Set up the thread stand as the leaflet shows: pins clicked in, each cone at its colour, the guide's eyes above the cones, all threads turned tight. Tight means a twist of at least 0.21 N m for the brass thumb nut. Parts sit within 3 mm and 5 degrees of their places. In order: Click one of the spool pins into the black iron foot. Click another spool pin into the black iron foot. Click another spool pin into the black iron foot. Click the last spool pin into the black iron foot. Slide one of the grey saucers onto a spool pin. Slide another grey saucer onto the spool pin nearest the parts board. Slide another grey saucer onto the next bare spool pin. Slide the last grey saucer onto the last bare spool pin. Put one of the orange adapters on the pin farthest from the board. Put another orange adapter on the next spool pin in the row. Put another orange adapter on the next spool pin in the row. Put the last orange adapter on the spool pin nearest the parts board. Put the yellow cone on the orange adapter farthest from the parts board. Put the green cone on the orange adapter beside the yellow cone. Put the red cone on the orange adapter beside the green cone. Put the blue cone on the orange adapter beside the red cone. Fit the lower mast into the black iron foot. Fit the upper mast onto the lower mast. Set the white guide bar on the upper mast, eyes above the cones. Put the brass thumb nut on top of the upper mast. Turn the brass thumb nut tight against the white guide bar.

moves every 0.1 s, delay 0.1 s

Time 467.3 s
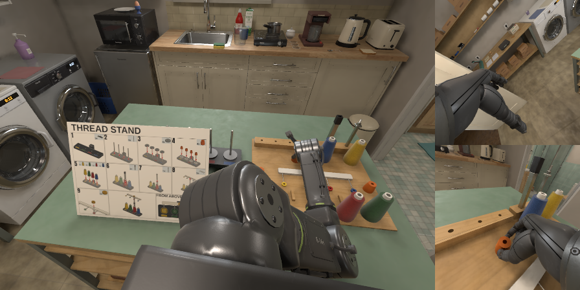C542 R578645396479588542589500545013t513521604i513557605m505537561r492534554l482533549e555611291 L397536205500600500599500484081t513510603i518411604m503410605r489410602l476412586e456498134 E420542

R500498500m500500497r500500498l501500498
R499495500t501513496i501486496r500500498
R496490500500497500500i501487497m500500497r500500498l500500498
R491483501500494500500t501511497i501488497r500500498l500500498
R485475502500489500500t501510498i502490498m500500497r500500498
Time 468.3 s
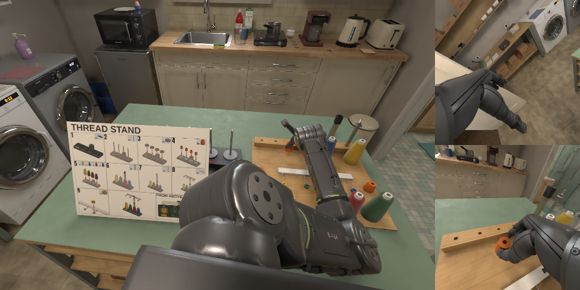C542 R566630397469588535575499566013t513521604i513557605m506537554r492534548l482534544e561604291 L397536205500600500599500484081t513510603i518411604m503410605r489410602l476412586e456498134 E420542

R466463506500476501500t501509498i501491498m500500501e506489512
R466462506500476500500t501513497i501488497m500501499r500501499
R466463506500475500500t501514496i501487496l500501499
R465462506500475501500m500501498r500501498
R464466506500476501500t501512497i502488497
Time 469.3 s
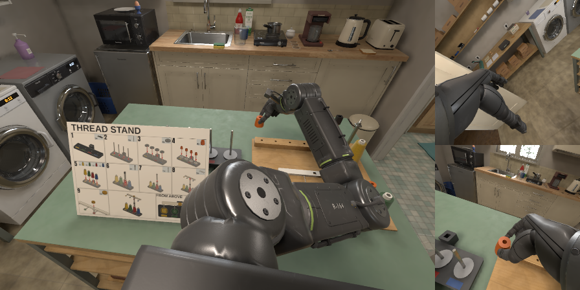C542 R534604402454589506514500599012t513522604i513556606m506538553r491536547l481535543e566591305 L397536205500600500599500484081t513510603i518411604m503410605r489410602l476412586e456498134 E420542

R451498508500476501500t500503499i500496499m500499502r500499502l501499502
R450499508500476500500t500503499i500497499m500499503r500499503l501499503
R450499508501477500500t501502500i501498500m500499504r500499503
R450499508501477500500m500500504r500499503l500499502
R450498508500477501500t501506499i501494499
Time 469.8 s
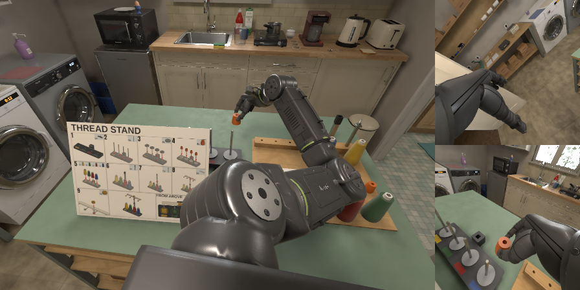C542 R513604405454588490479500598013t513521604i513557606m506536557r492535551l482534546e561590318 L397536205500600500599500484081t513510603i518411604m503410605r489410602l476412586e456498134 E420542

R450498508500476501500t500505499i500495499m500501500r500500499e479490534
R449498508500476500500m500500499r500500499e478486535
R449499508501477500500t500504499i500496499e476485535
R450499508501477500500t500503499i500497499m500500501r500500501
R450499507500477500500t500503500l500500501
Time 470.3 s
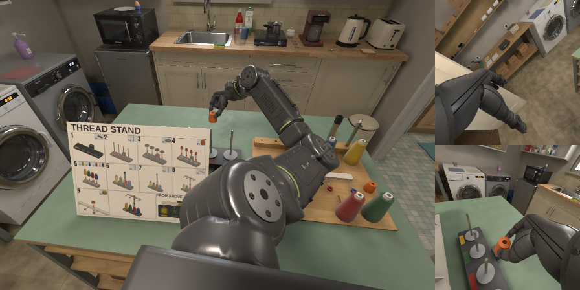C542 R492604408460588475447500585013t513521604i512557606m506537557r492534551l482533547e552585332 L397536205500600500599500484081t513510603i518411604m503410605r489410602l476412586e456498134 E420542

R449498507500477500500t500502500m500500502r500500502
R449498507500477500500t501505499i501496499
R449499507501477501500e457476533
R450499507501477501500t500504500e454469532
R454499506501479500500t500505499i500494499e454463529
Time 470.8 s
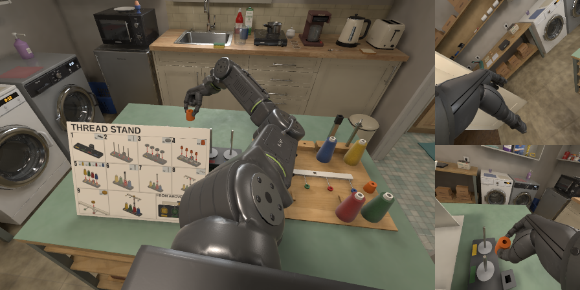C542 R470604410471588462421501561013t513521604i513557605m506537559r492534553l482533548e536578346 L397536204500600500599500484081t513510603i518411604m503410605r489410602l476412586e456498133 E420542

R460500505501482500500t500508498i501492498m500500498r500500498l501500499e453465525
R471501504501487500500t501507499i501493499l501501498e461470517
R483501503501492500500t501505499i501495499
R492501502501496500500t500504499i500496499
Rt500503499l500500501
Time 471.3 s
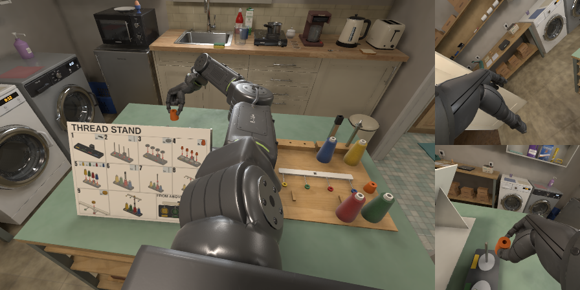C542 R457605412481588457409501542012t513521605i513557605m506537558r492534551l482534546e518565355 L397537204500600500599500484081t513510603i518411604m503410605r489410602l476412586e457498133 E420542

Ri500497500m499500501r500500501
Rt500502500m499500502r500500502l500499502
Rt501504500
Rt501503500
hold
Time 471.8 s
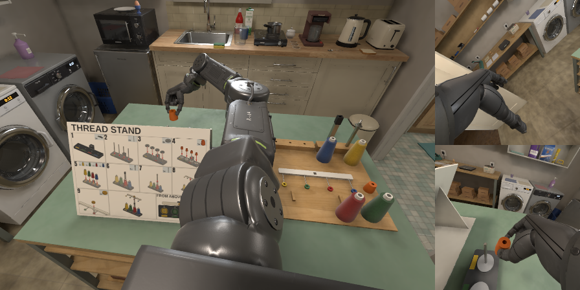C542 R456606413481588457409500541013t513521605i512557606m505537559r492534553l482533548e516563356 L397537204500600500599500484081t513510603i518411604m503410605r489410602l476412586e456498133 E420542

Rt500502499i500497499m500500501
Rr500500501l500500501
Rm500500501
Rt500502500m500500501
Ri500498500
Rt500503500i500497500
hold
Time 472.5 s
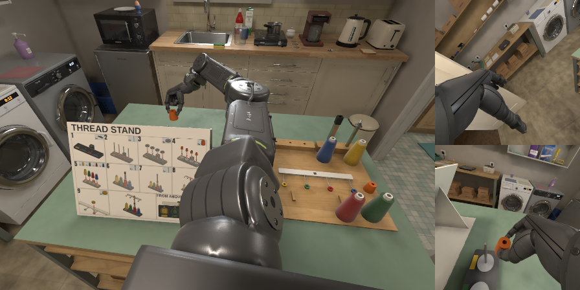C542 R456606413481588457409500541013t513520605i512557606m505536560r492534554l482533549e516564356 L397537204500600500599500484081t513510603i518411604m503410605r489410602l476412586e456498133 E420542

R502498498
R503498497t500502499
Ri501497499
hold
R501498498t500502500i500498499m500500501
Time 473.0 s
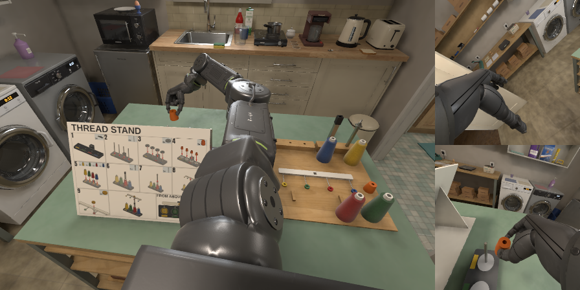C542 R456606412481588457409500542013t513521604i512557606m505536560r492534554l482533549e517564356 L397537204500600500599500484081t513510603i518411604m503410605r489410602l476412586e456498133 E420542

hold
Rt500505499i500496499
Rm500500499r500500499l501500499
R499499496m500500498
R497499492t501503500
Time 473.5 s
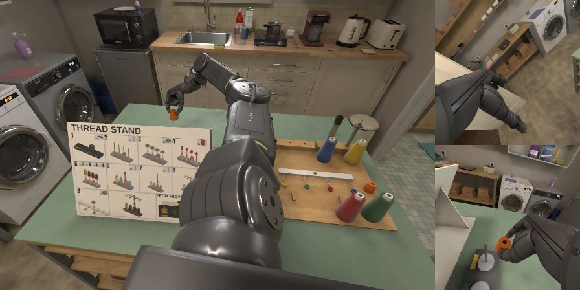C542 R456605412481588457409500541012t512521604i512557605m505536561r492534554l482533549e517564356 L397537204500600500599500484081t513510603i518411604m503410605r489410602l476412586e456498133 E420542

R495499486500500501500t501504499i501495499r500500499
R493499481t501505499m500500499l500500499
R491499479501500502500t500504499
R491499479i500496499
R493501483
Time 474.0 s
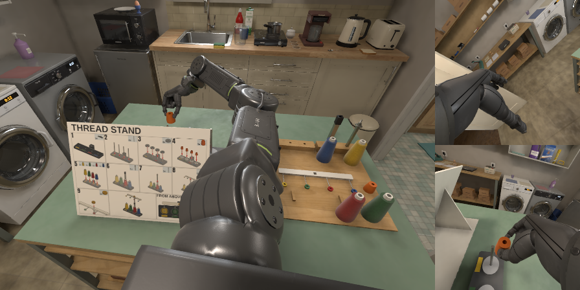C542 R454606407480588457409499541012t513521604i513557605m505536559r492534552l482533547e522568354 L397537204500600500599500484081t513510603i518411604m503410605r489410602l476412586e456498133 E420542

R495503487500500501500t500505499i500495499
R497504493t501506499m500500499r500500499
R499505496
R500503498t501505499i501495499l500501499
R501502499
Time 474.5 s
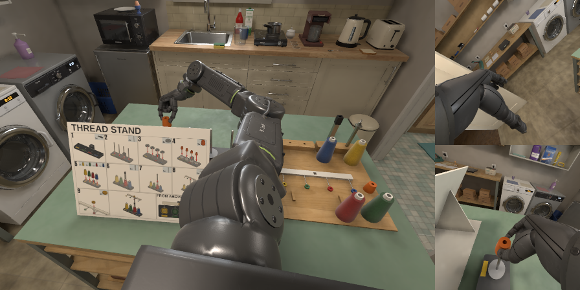C542 R451607403479588458409498542012t513521604i512557605m505536558r492534552l482533547e525572353 L397537204500600500599500484081t513510603i518411604m503410605r489410602l476412586e456498133 E420542

Rt500503500i500496500
Rm500500501r500500501l500500501
Ri500497500l500499501
Rt501503499i501497499m500500502
Rt500502499r500500501l500499501
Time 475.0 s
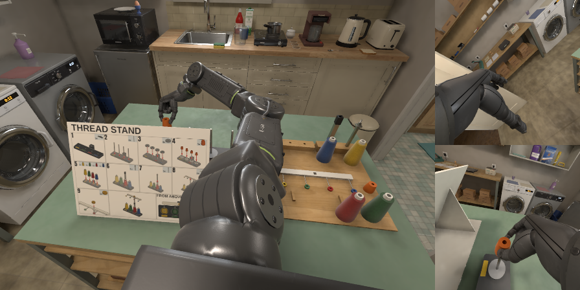C542 R451608403479588458409498542012t512521605i512557606m505536558r492534552l482534547e525572353 L397537204500600500599500484081t513510603i518411604m503410605r489410602l476412586e456498133 E420542

Rr500500501
Rt500502500i500498500m500500501l501500501
Rr500500501
R501501498t501504499i500496499
R501505498i500496499
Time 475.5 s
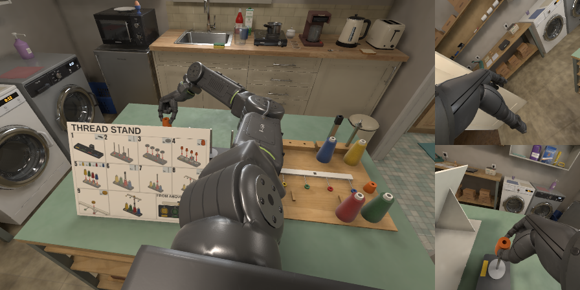C542 R451608403479588458409498542013t512521605i513557606m505536560r492534553l482533548e525572353 L397537204500600500599500484081t513510603i518411604m503410605r489410602l476412586e456498133 E420542

R501512499t500503500i500497499
R501521499t500502500
R501528499e497504500
R501532499i500498500e496506499
R502533499e495505500
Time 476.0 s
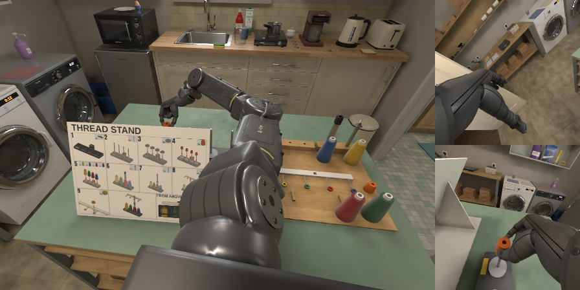C542 R451614403479588458409498541013t513521605i512557605m505536560r492534554l483533548e524573352 L397536204500600500599500484081t513510603i518411604m503410605r489410602l476412586e456498133 E420542

R501533500m500500501l500500501e492508499
R501534500
R501534500t500502500r500500501
R501531499
R501527499501500500500
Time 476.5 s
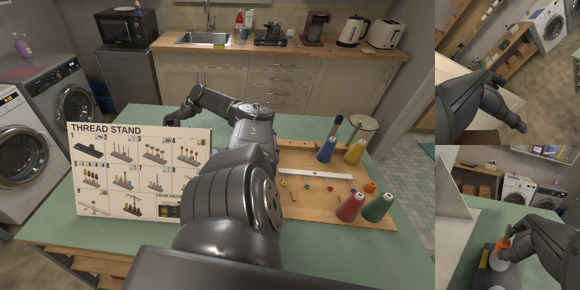C542 R451629403479588458409498541013t513521605i512557606m505536561r492534554l482533549e520577352 L397536204500600500599500484081t513510603i518411604m503410605r489410602l476412586e456498133 E420542

R501519499
R501512499
hold
hold
hold
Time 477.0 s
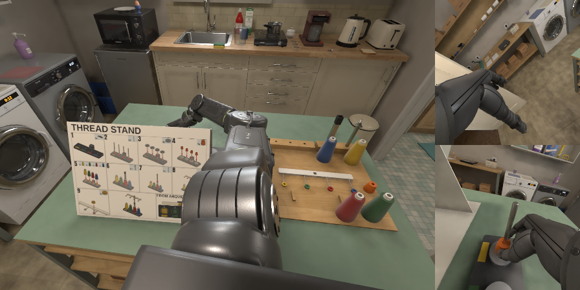C542 R451638403479588458409498541013t512521605i512557606m505536561r492534555l482533549e517581351 L397536204500600500599500484081t513510603i518411604m503410605r489410602l476412586e456498133 E420542

Rt500501500i500499500
hold
Rt500499500i500501500
Rt500499500i500501500
Rt500498500i500502500
Rt500497500i500503500
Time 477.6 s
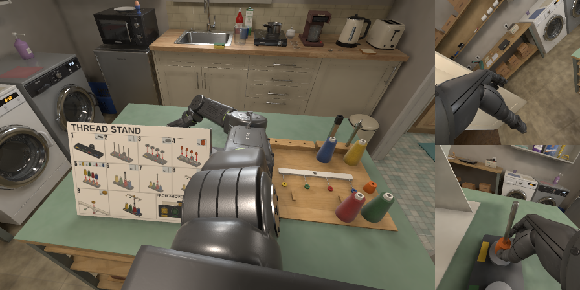C542 R451638403479588458409498541015t512519605i512558606m505536561r492534555l482533549e517581351 L397536204500600500599500484081t513510603i518411604m503410605r489410602l476412586e456498133 E420542

Rt500494500i500506500
Ri500507500m500500501
Ri500504499r500500501
Rl500500501
hold
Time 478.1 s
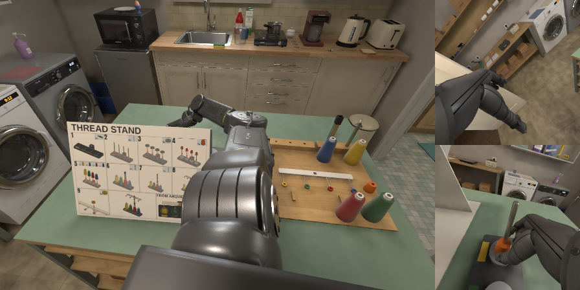C542 R451638403479588458409498541024t512514605i512565605m505536562r492534555l482533550e517581351 L397536204500600500599500484081t513510603i518411604m503410605r489410602l476412586e456498133 E420542

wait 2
R501497498
R501495499
R503490503
R506485508
R513479515
R520476520500501500500
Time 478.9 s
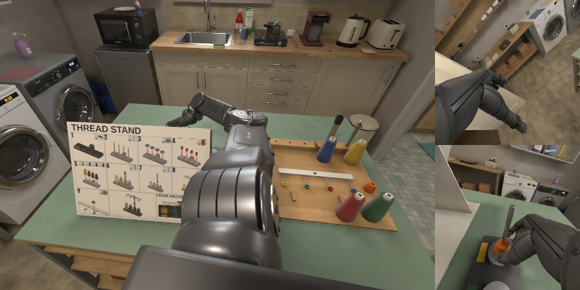C542 R452635404479588458409498541024t512513605i512565605m505536562r492534556l482533550e517580352 L397536204500600500599500484081t513510603i518411604m503410605r489410602l476412586e456498133 E420542

R533478521500503500500
R545483518500505500500
R557490512500506500500
R565494508500507500500
R570497505500508499500e534496492
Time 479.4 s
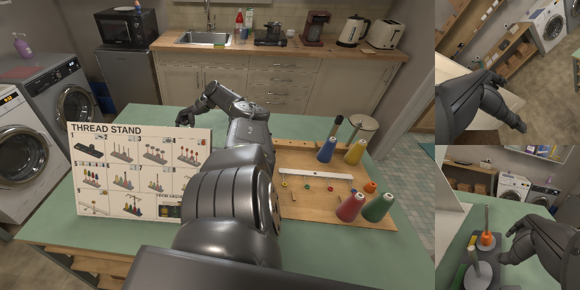C542 R466628413477588459411498546024t512513605i512565605m505536562r492534556l482533550e519576353 L397536204500600500599500484081t513510603i518411604m503410605r489410602l476412586e457498133 E420542

R571498503499508499500e531496491
R571499502499508499500e526496491
R571500501499508499500e522498491
R571500496500509499500e527498490
R570500490500509499500e534499485
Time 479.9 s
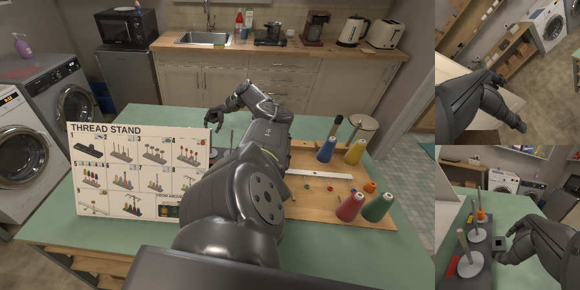C542 R494627416472588462417498556024t512513605i512565605m505536562r492534556l482533550e531575350 L397536204500600500599500484081t513510603i518411604m503410605r489410602l476412586e456498133 E420542

R569499483500509500500
R567499476500508500500
R565499471500508500500
R562500468499508499500
R553504463499509499500
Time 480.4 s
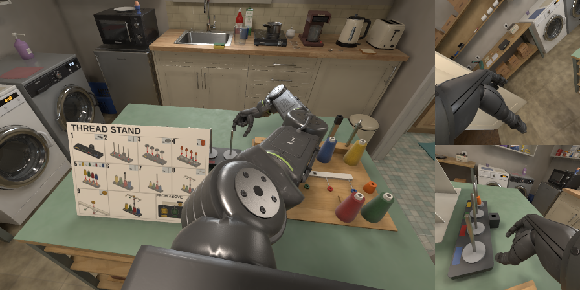C542 R523628410468588465425499566024t512513605i512565605m505536562r492534556l482533550e548575340 L397537204500600500599500484081t513510603i518411604m503410605r489410602l476412586e456498133 E420542

R541509457499509500500e541513449
R525515449500509500500e540519438
R512519443500508500500e533526432
R502520442500507500500e522530433
R497519447499506501500e511533439
